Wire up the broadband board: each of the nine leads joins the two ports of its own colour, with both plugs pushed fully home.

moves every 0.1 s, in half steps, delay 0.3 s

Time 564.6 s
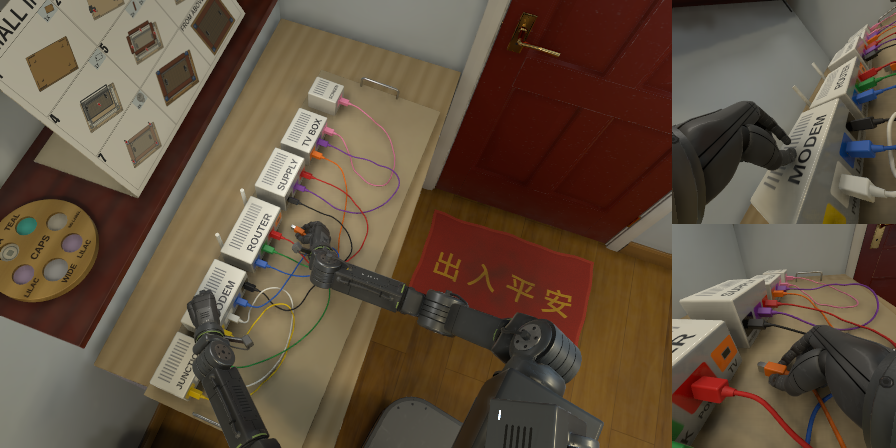C565 R482840403440571538553499585003t515526604i513548605m505537556r492534550l482533545e563803335 L429818348486588546526548416000t513470604i513450605m505463562r492467556l482467550e477774248

Rm500501498r499501499l500501499
Lt496531501
hold
hold
Rr500501499
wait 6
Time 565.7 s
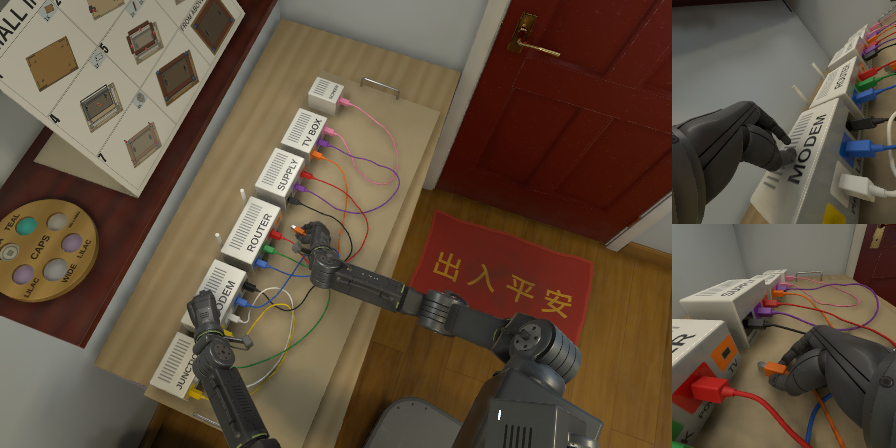C565 R482840402440571538553499585004t515526604i513548605m505538553r491536547l482535543e563803335 L429818348486588546526548416001t513470603i513450605m505463562r492467556l482467550e477774248

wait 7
Lt496530502
hold
Lt496529503
hold
hold
hold
hold
hold
Lt495530501
hold
hold
hold
Lt496529501
hold
Lt496528501
hold
hold
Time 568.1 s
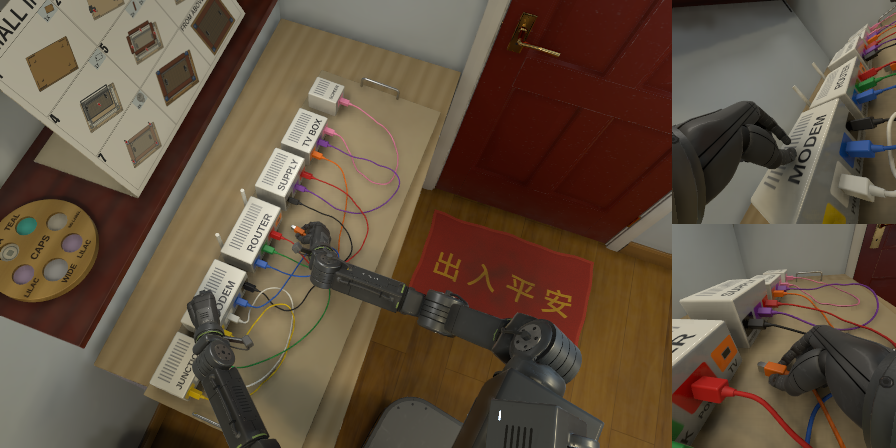C565 R482840402440571538553499585004t515526604i513548605m505538553r491536547l482535543e563803335 L429818348486588546526548416000t513469603i513450605m505463562r492467556l482467550e477774248

hold
hold
Lt496529503
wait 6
Lt496528504
Lt496527504
hold
hold
hold
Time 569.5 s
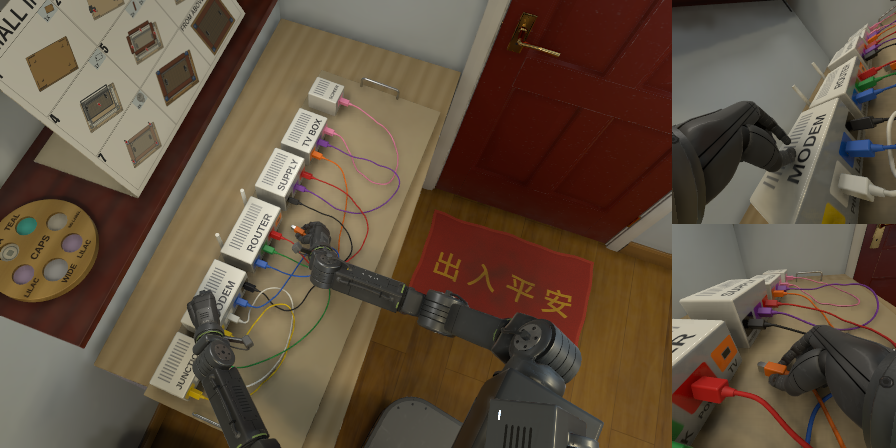C565 R482840402440571538553499585004t515526604i513548605m505538553r491536547l482535543e563803335 L429818348486588546526548416000t513469604i513450605m505463562r492467556l482467550e477774247

hold
Lt496528502
hold
Lt496529502
hold
hold
Lt496530502
Lt496530501
hold
hold
Lt496530502
hold
Lt496531503
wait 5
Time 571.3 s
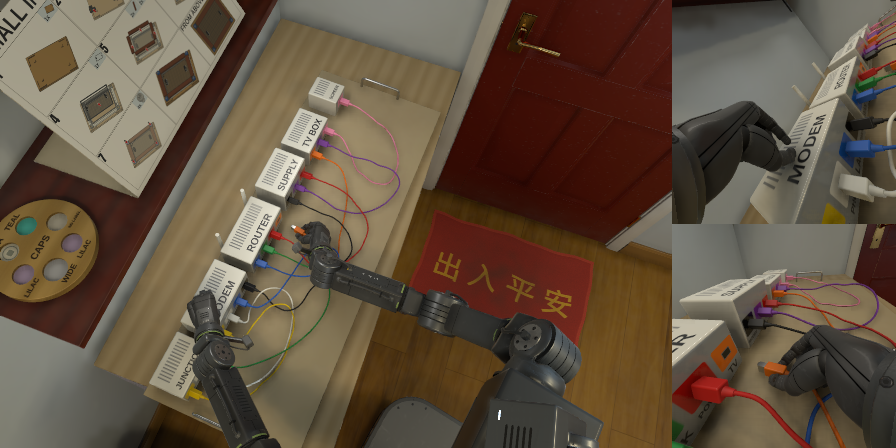C565 R482840402440571538553499585004t515526604i513548605m505538553r491536547l482535543e563803335 L429818348486588546526548416001t513470603i513450605m505463562r492467556l482467550e477774248

hold
Lt497531502
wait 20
L502512496
R498506500t500519493i503483493 L506502496
R502494496498498500500t501526489i505477488 L508490494
R510482491498496500500t501527489i504476488 L514478491
R515470489494488500500 L519468487
R517464487490478503500t501523491i504479490r500501500 L527462482t499518500
R521462483488468505500t500519492i503481491 L537454478t500508500
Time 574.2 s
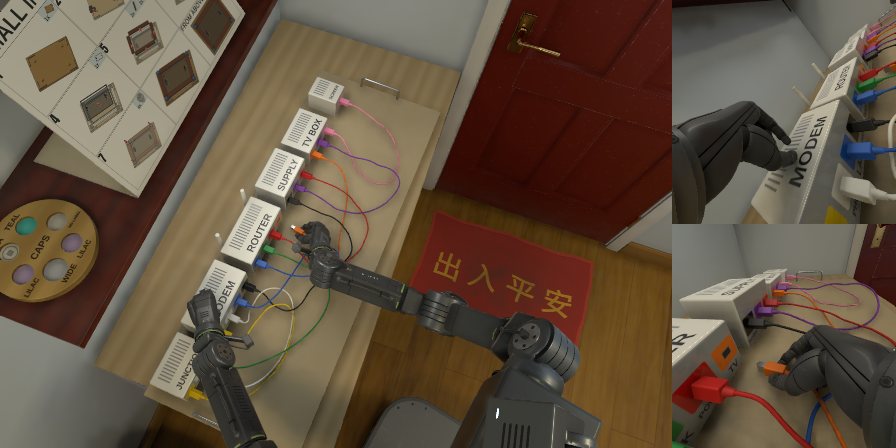C565 R482840402440571537552500585003t515527604i514548605m505538553r491536547l482535543e565804335 L429816348486588545526547416008t512477605i513450605m505463562r492467556l482467550e474772244

R525460479486462505500t500517494i503483493 L543450475502500500500t502485500
R527456474484458505500t501519492i504481491 L547454473t502477499
R528454470484458505500t502522491i503478489 L547460473t502478498
R532452466484458505500t503524490i504476488 L543468473e492508458
R534450460484458505500t503526489i505476487e572484538 L541474474502500500500
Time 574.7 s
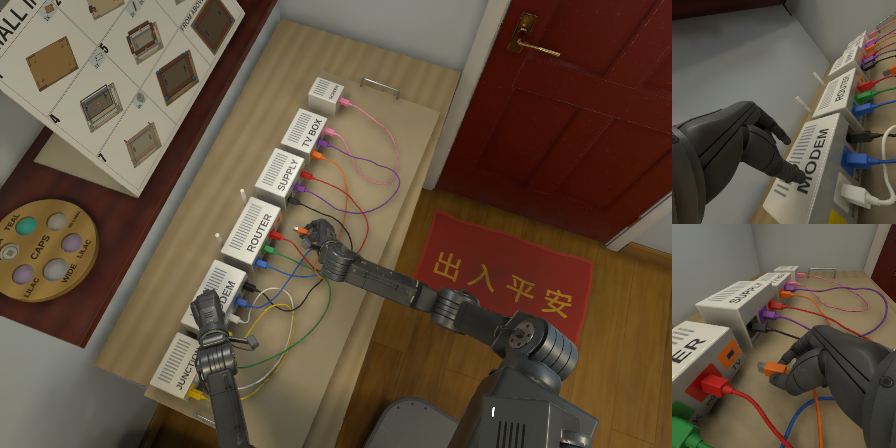C565 R485833399434572519536508593003t514527604i515548605m505538553r492536547l482535543e577806338 L434808345486588545526547416021t511490606i513450605m505463562r492467556l482467550e469769234

R535446456482458505500 L537482476
R537446452482458505500 L533486480
R535452454484462503500 L521490487
R532458460488470503500
R520472473492480502500
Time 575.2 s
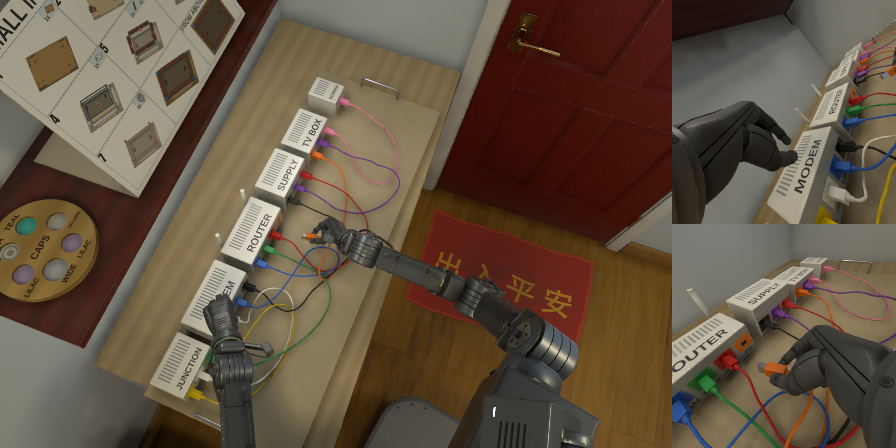C565 R492823390430570491507520598002t514527604i513548605m505538553r492536547l482535543e592804345 L442802340486588546527548416004t513473604i513450605m505463562r492467556l482467550e468772226

hold
Rt503523491i504479490
Rt502515495i502486495r500500499
Rt502512496i502489496
hold
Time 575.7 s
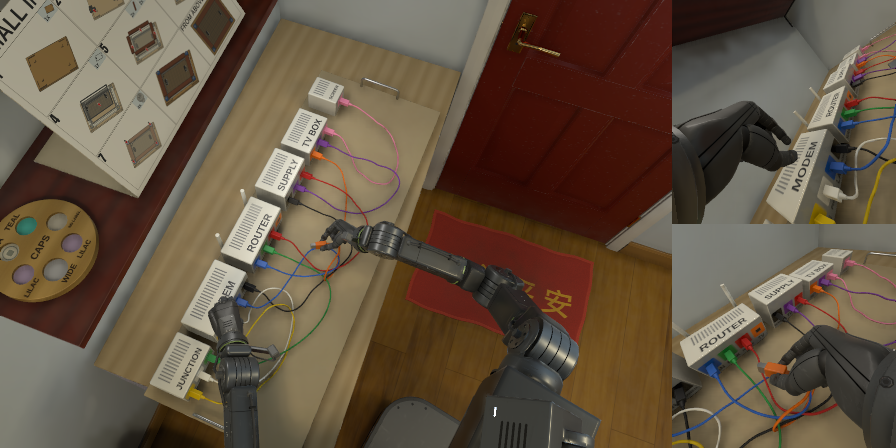C565 R497817384431568474490526596002t514527604i514548605m505538553r492536547l482535543e599801348 L444802339486588546527548416003t513473604i513450605m505463562r492467556l482467550e468772225

hold
R502498498
R504498498
hold
hold
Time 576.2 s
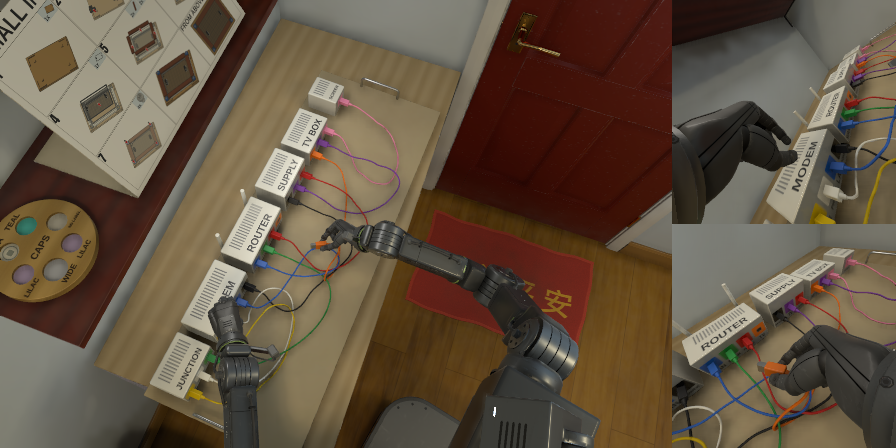C565 R497816384431568474490526596003t514527604i514549605m505538553r492536547l482535543e599801348 L444802339486588546527548416003t513473604i513450605m505463562r492467556l482467550e468772225

hold
B500499500
B501492504
B503480510
B505466517
B507455522
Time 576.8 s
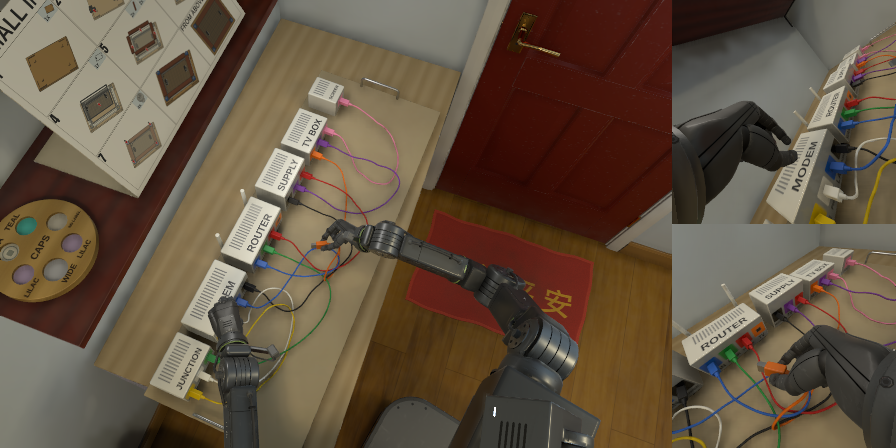C565 R497816384431568474490526596003t514527604i514549605m505538553r492536547l482535543e599801349 L444802339486588546527548416003t513473604i513450605m505463562r492467556l482467550e468772226

B508448526
B508446527
L502498496 B507449525
B506457521
B505469516
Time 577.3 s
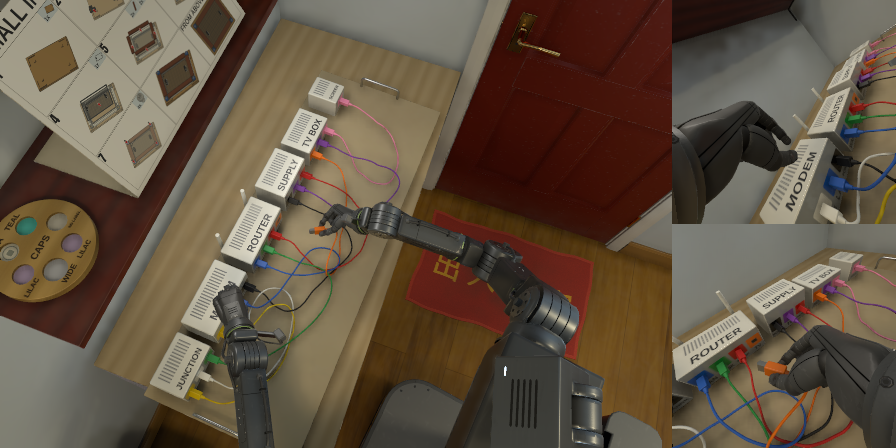C565 R495817398434568469482526595003t515527604i514549605m505538553r492536547l482535543e600801373 L446802349483588545533548419003t513473604i513450605m505463562r492467556l482467550e480772239

B503483509
hold
hold
hold
hold
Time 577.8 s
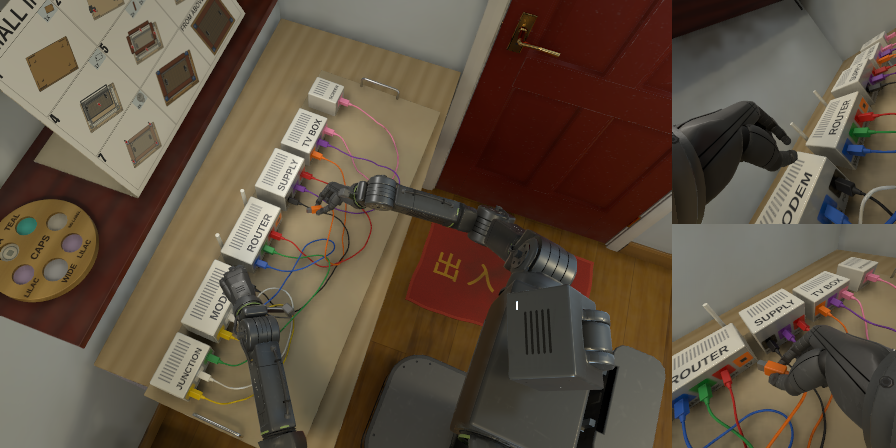C565 R493817409436568465477527593003t515527604i514549605m505538553r492536547l482535543e599801387 L448802357480588543538548421003t513473604i513450605m505463562r492467556l482467550e486772247

hold
hold
hold
hold
R498500492490504501500 L496500506496502502500
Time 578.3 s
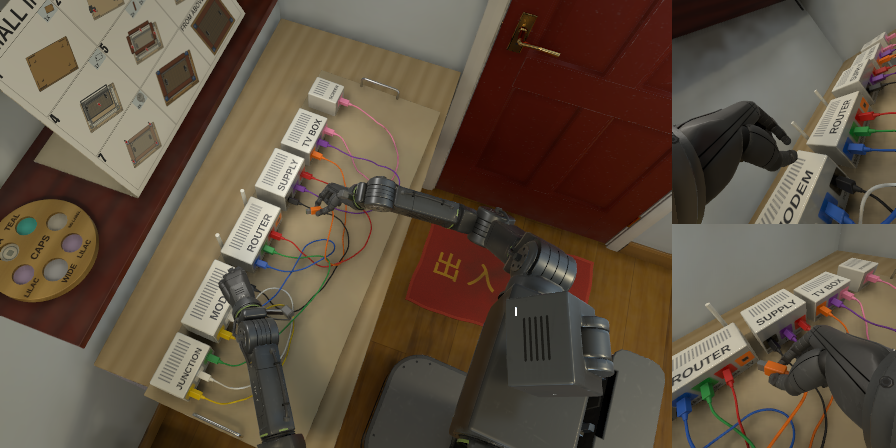C565 R494817409436568465477526594003t515527604i514549605m505538553r492536547l482535543e600801387 L447802357480588544538548421003t513473604i513450605m505463562r492467556l482467550e486772247

R493502490478510501500 L489502521490504505500
R489506489466514502500 L482506533484506509500
R485508489460516504500 L478510537481508511500
R485510489458516504500 L478518537479508511500
R485510487458518504500 L480522535477508513500
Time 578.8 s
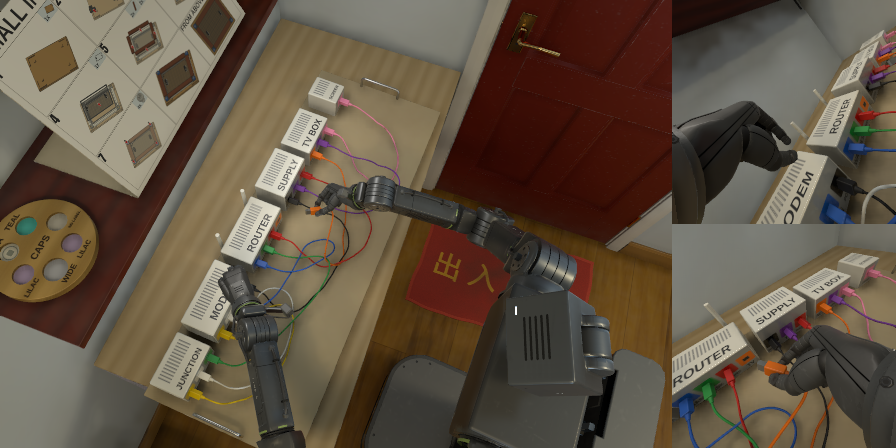C565 R493817407434565462480533592003t515527604i514549605m505538553r492536547l482535543e598802386 L446802358479589541536546419003t513473604i513450605m505463562r492467556l482467550e486770251

R485512489456518503500 L482530533477508513500
R485512489456518503500 L484534529477510513500
R485514489456518503500 L487538523477508511500
R485514489458518504500e482502493 L493540516481508511500
R485516491458518504500e488496503 L497540510484506509500
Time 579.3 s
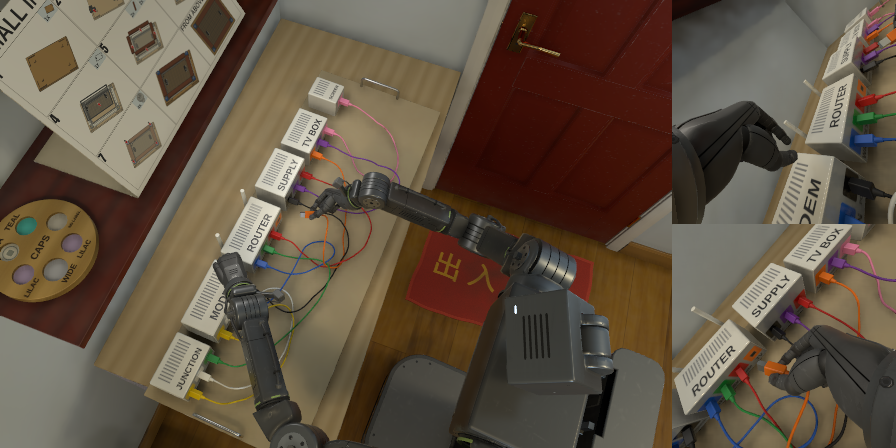C565 R489819405427550453489559580003t515527604i514549605m505538553r492536547l482535543e592804382 L441807366474592528527535410003t513473604i513450605m505463562r492467556l482467550e486764266

R486516493458518504500e486496503 L498540506490504507500
R486518493456518505500 L500538502
R486520493456518503500 L500536500
R486520495456518503500 L502528498
R486522495456518503500 L502524496
